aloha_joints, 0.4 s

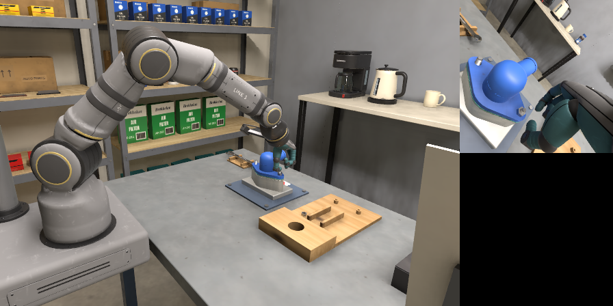R joints 38 34 32 93 -11 22 -14, 591 -86 910, 0 0 -100, 100 9 0, 10, tips 14 24 90, 14 55 91, 5 37 62. Torso joints 513. Base. Camera -43 -661 1266, 57 75 -34, 80 -60 2
[0.672, 0.602, 0.551, 1.618, -0.192, 0.387, -0.237, 0.12, 0.014, 0.024, 0.090, 0.014, 0.055, 0.091, 0.005, 0.037, 0.062, 0.513, 0.000, 0.000, 0.000]

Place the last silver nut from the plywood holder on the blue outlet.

[1.063, 0.907, 0.849, 1.434, -0.172, 0.608, -0.868, 0.13, 0.015, 0.023, 0.090, 0.014, 0.055, 0.091, 0.005, 0.037, 0.062, 0.513, 0.000, 0.000, 0.000]
